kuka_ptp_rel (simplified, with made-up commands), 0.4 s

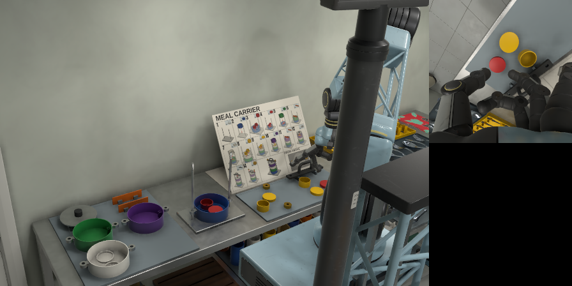R joints 57 45 18 100 -20 39 -65, 557 -466 86, 0 1 -100, 79 62 0, 36, tips 0 -33 176, 30 123 158, 0 27 178, -30 -26 119. Torso joints 554. Base. Camera -506 774 972, 74 -51 -45, -56 -83 2

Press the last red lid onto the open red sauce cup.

PTP_REL {A1 -0.03, A2 0.98, A3 -0.31, A4 -0.52, A5 -0.22, A6 -0.47, A7 -0.13}
